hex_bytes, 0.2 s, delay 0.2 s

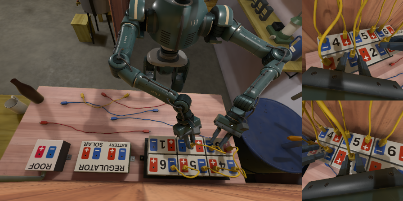R 212 613 131, 31 76 -57, -87 0 -49, 17. L 339 621 142, -37 69 -62, -86 0 51, 31. Base. Camera 836, 5 87 49, 100 -6 0

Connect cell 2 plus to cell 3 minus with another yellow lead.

86173484D7FD80D7FDFEE7987BA751800800800B8D800800800
